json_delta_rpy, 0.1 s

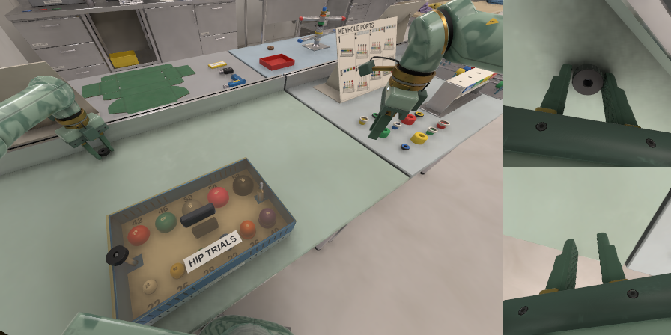R 611 -253 161, 0 -1 -100, 94 -33 0, 24. L 560 585 15, 1 0 -100, 93 -37 1, 35. Base. Camera 192 11 456, 64 9 -76, 14 -99 0

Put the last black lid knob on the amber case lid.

{"left": {"position": {"x": 0.7, "y": 0.1, "z": 0.1}, "grip": 0.04}}
